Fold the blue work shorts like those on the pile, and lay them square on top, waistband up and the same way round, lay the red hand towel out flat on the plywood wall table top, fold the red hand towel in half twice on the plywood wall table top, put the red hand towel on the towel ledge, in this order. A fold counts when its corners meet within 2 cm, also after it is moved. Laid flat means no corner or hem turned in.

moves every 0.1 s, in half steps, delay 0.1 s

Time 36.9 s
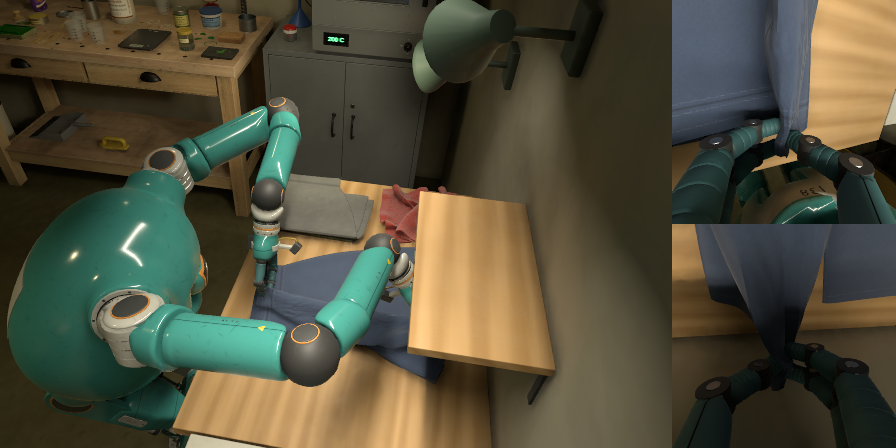C542 R558718415563577489517500599000t500492642i512508644m488507644e489663354 L456725439494593463485463408000t500509642i512491645m488492645e461663536

L494498471e516494470 B505515500
L497500470e516492466 B505515500
L495500469e516496470 B505515500
L494500466e516496466 B505516500
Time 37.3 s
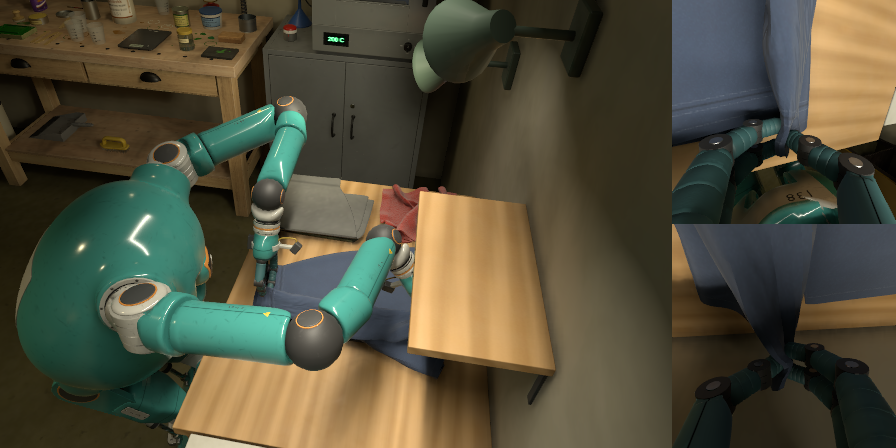C542 R560718422563577489517500599000t500492642i512508644m488507644e490663361 L456725439494593463485463408000t500509642i512491645m488492645e466662535

L494500466 B505516500
L495500469499500502500 B505516501
L496500467 B505516501
L494498466 B505516500
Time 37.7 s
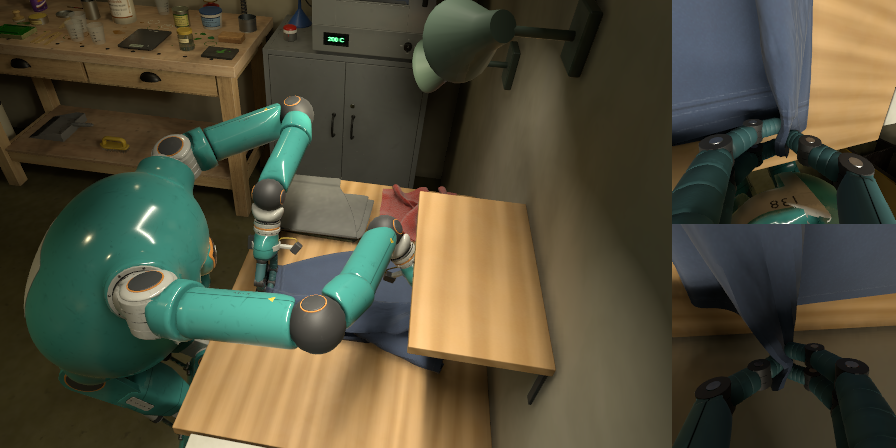C542 R561718430563577490516500599000t500492642i512508644m488507644e492663368 L456725439494593463485463408000t500509642i512491645m488492645e471662535

L494498466 B505516500
L494500466 B506516500
L493500468 B506516500
L495500469 B505515500
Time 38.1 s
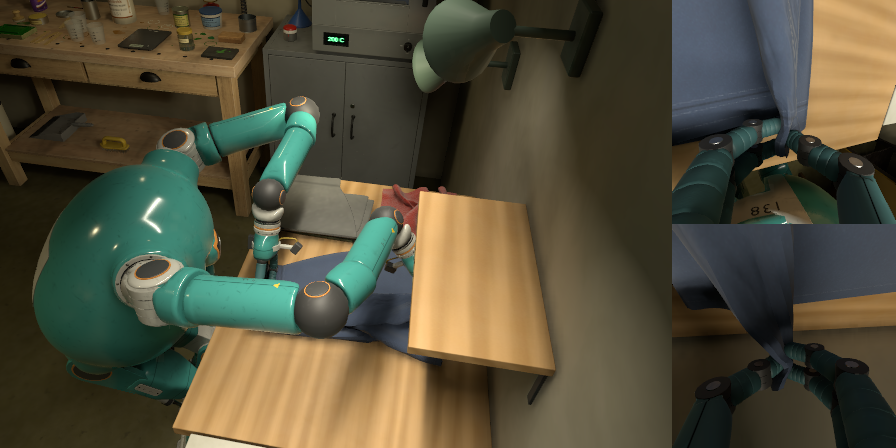C542 R562718437563577489516500599000t500492642i512508644m488507644e493663376 L456725439494593463485463408000t500509642i512491645m488492645e475662534

L495500469 B504515500
L493498468 B504515500
L494498471e503492466 B505514500
L498500472e503494470 B505513500
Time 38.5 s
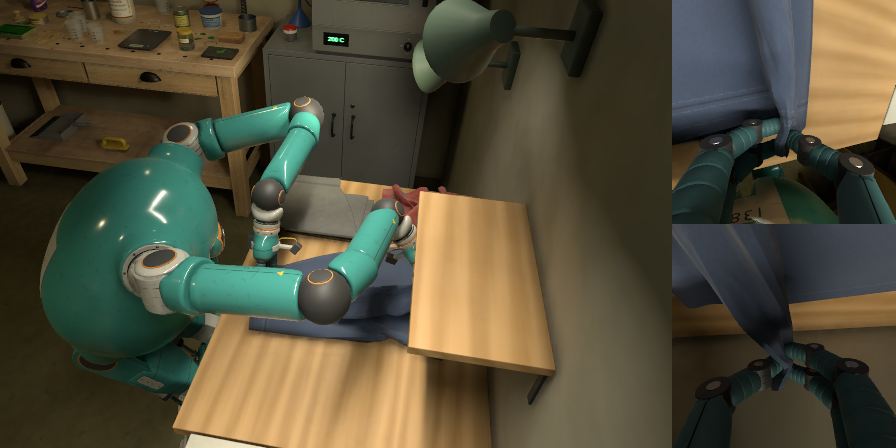C542 R563718445563577489516500599000t500492642i512508644m488507644e494663384 L456724439494593463485463408000t500509642i512491645m488492645e478661533

L496500471e504500473 B505513500
L495498473e502498472 B504513500
L494500475e502496477 B504512500
L495500478 B503511500
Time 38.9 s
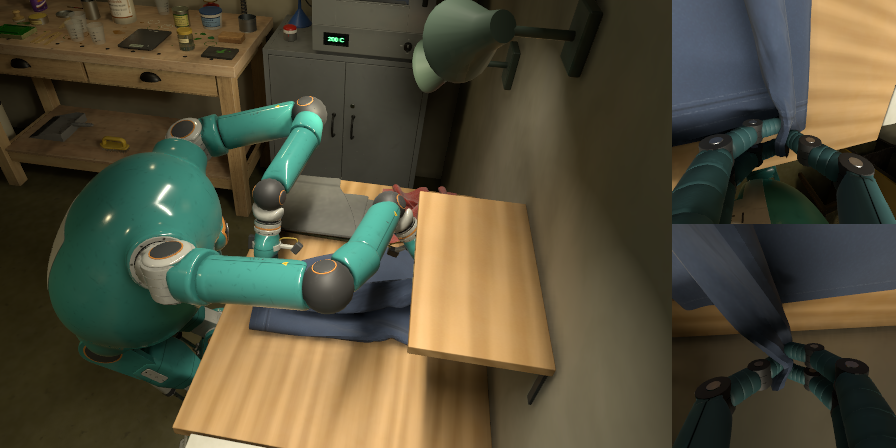C542 R564718450563577489516500599000t500492642i512508644m488507644e495663389 L456725439494593463485463408000t500509642i512491645m488492645e479661533

L495500478 B503510500
L495500478 B503510500
L498500481 B503509500
L496500485 B503508500
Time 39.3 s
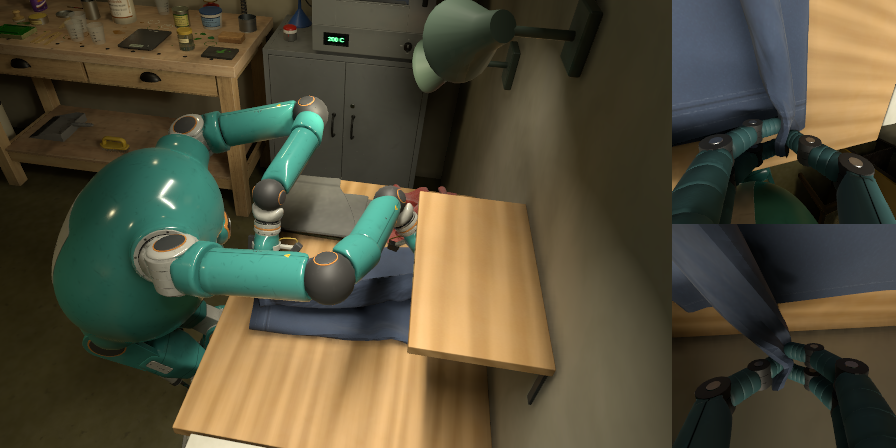C542 R565718455563577489516500599000t500492642i512508644m488507644e496663393 L456725439494593463485463408000t500509642i512491645m488492645e480660533

L496498485 B502507500
L497500488 B502506500
L496500489 B502505500
L497500492 B501504500
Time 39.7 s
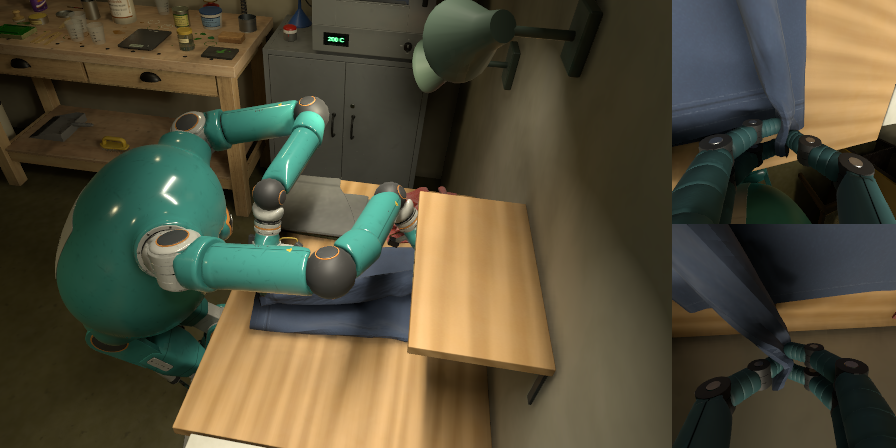C542 R565718458563577489516500599000t500492642i512508644m488507644e496663397 L456725439494593463485463408000t500509642i512491645m488492645e481660533

Rm500482491 L499500493 B501503500
hold
L496500498 B500501500
hold
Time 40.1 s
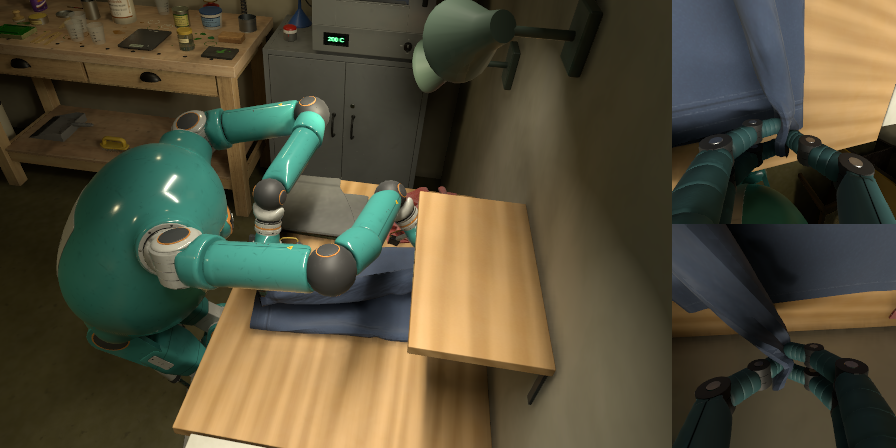C542 R565718459563577489516500599000t500492642i512508644m488507644e496663398 L457725439494593463485463408000t500509642i512491645m488492645e481660533

hold
hold
L498500499
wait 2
R499500502500500500500 L500500500500500500500
R500504509498500504500 L500502504
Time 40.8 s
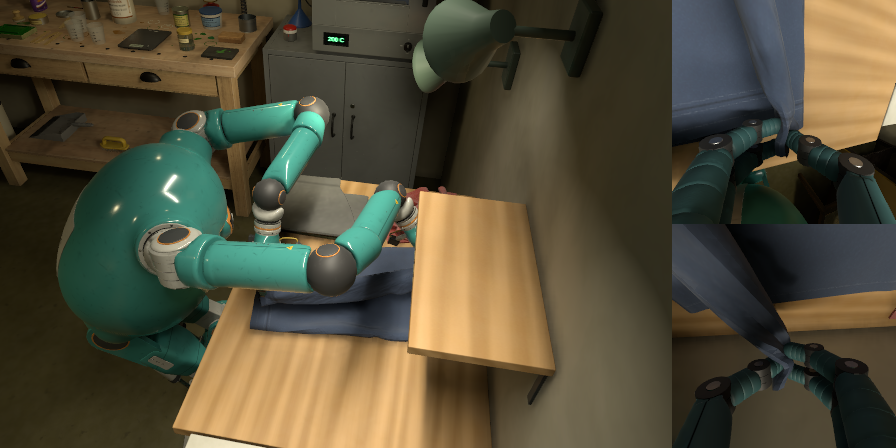C542 R565718459563577489516500599000t500492642i512508644m488507644e496663398 L456725439494593463485463408000t500509642i512491645m488492645e481660533

R501508521497498505500 L498506510499498502500
R504512533496496509500 L498510514498496504500
R505516540494496513500 L497512516498494504500
R505520540493496514500 L496514518496494503500
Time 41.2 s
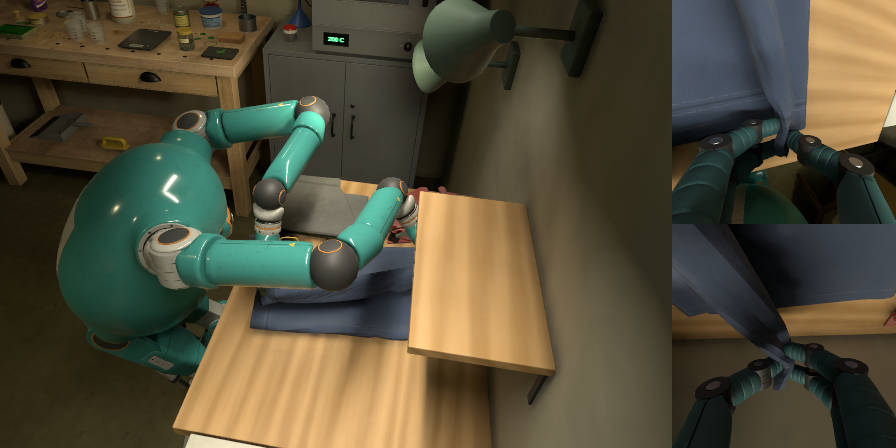C542 R565720464559580488515504599000t500492642i512507644m488507644e498664406 L456726441494592462488462408000t500509642i512491645m488492645e481662535

R504520537493494514500 L496514518496494503500
R503522535493494514500 L496514518498494504500
R502522532493496514500 L497516516497494505500
R504524529495496515500 L497518516498494504500
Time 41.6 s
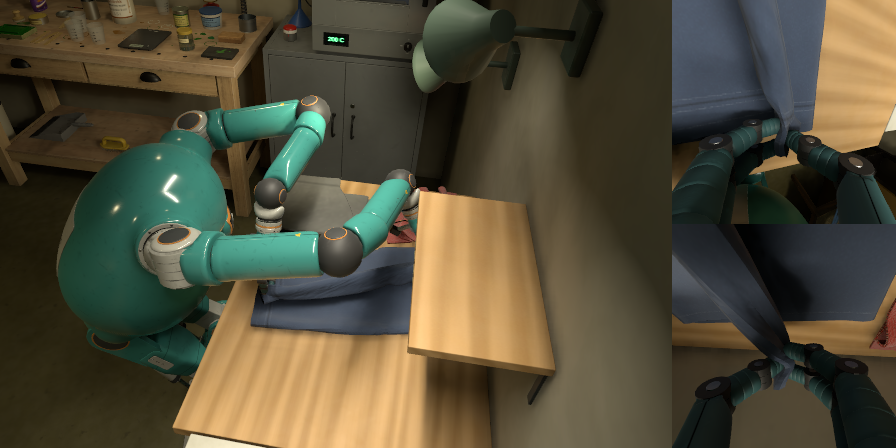C542 R566724471551585486511509599000t500492642i512507644m488507644e500666414 L456729444494592461493460409000t500509642i512491645m488492645e482663539

R505526527498496514500 L499516517501496503500
R504528524498496514500 L497516516501496503500
R504528524499496517500 L496518514500496504500
R503528521499496517500 L496518514500496504500
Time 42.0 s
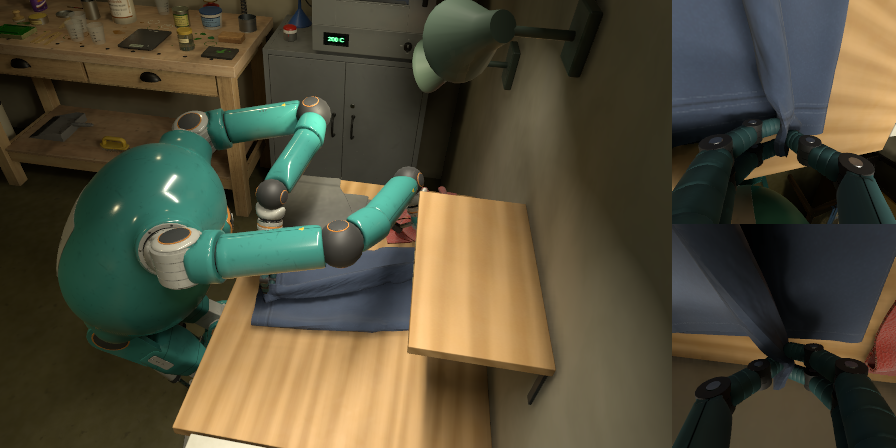C542 R566730477541590485507514599000t500492642i512507644m488507644e501670423 L456732448494591460498460408000t500509642i512491645m488492645e482666542

R502530519499496515500 L496518514501496503500
R502524514498496513500 L498514510499496502500
R502518510498498508500 L497512507
hold
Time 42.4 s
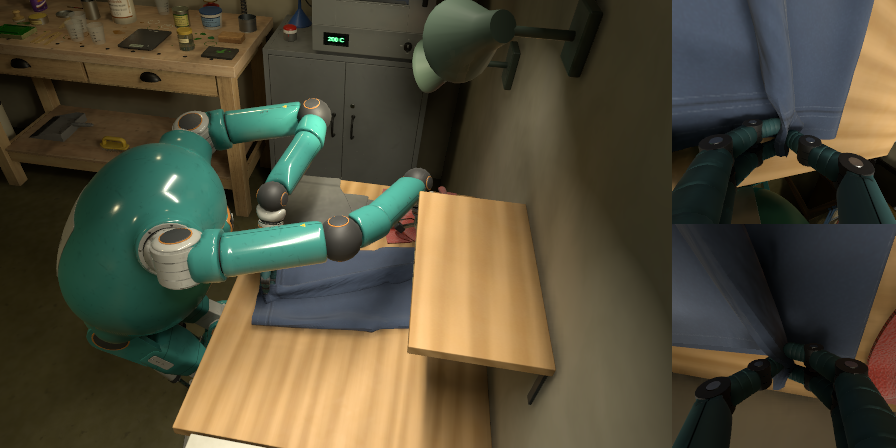C542 R566736481530594484502516599000t500492642i512507644m488507644e500676433 L456736450494591459502459409000t500509642i512491645m488492645e482669545

R504504502502500501500
R504500502
hold
L499500502502500501500
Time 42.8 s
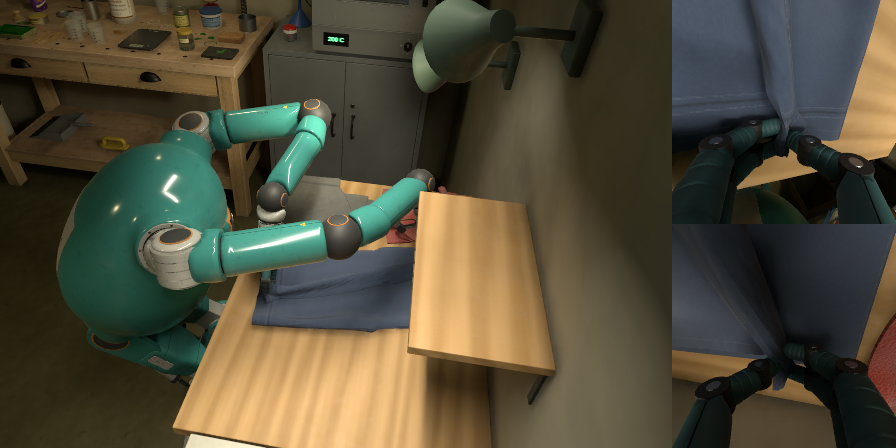C542 R566737481528595485502515599000t500492642i512507644m488507644e500676434 L456737451494591459502459409000t500509642i512491645m488492645e482669545

L499500502507500499500
R504500500503498499500 L498500504514500498500
R506500501506498501500 L497500505519500498500
R506500501505500503500 L498500508519500498500e498474468
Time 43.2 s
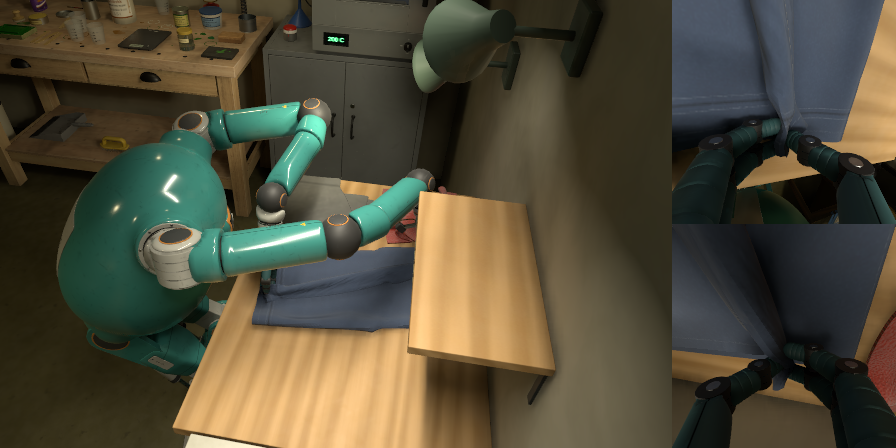C542 R566737481529595486501515599000t500492642i512507644m488507644e500676433 L456737451495593464502464407000t500509642i512491645m488492645e482667543

R504500500505500503500 L498502508519502498500e495474464
R504500502506498501500 L498502508521502497500
R504500500506498501500 L497500505520500496500i500520490
R504502500504500500500 L497500505516500499500
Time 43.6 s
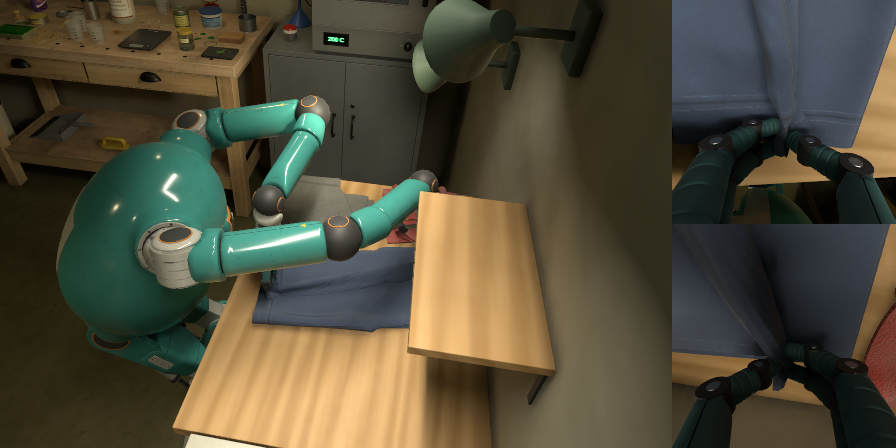C542 R567737481527596490500510599000t500492642i512507644m488507644e500676433 L456737454497598479501479402000t500508642i512491645m488492645e481661536

L498500504509500500500
hold
hold
hold
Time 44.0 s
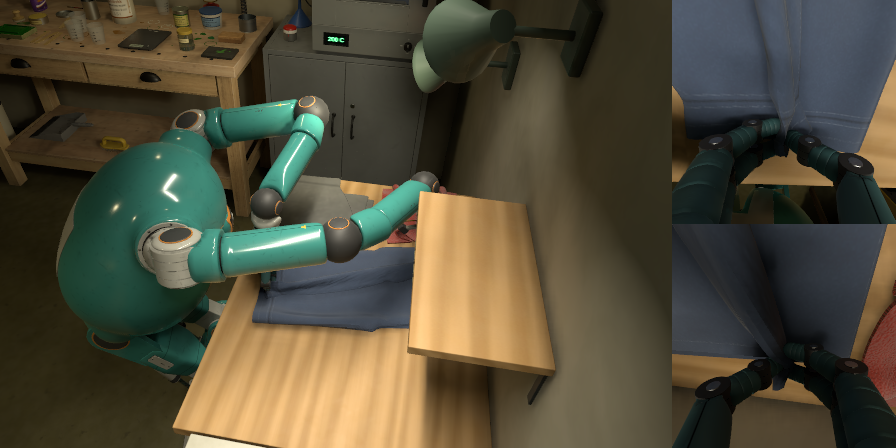C542 R567737482527596492500509600000t500492642i512507644m488507644e500676432 L456737454498599486501486401000t500508642i512491645m488492645e481660532

R502500505t500520489i500485493m500484492 L498500508t500480489i500518491m500516492
R502500510t500510496i500493497m500493497 L498502513t500490496i500509496m500508497
R502500510t500497501i500503501m500503501 Lt500502502i500499500m500498501
Rt500493503i500506502m500507502 L498500504t500507503i500496501m500495502
Rt500492503i500507502m500507502 Lt500507503i500496501m500494501
